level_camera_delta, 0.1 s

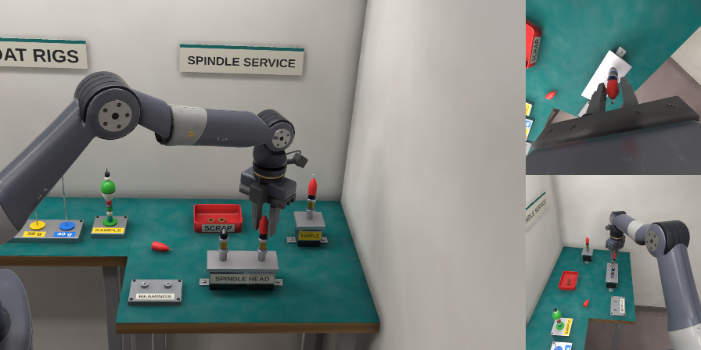R 47 769 1194, -2 100 -1, 83 1 -56, 28. Base. Camera 921, 3 48 88, 100 -6 0

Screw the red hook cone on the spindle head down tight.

R500500500501446500500 B500500500
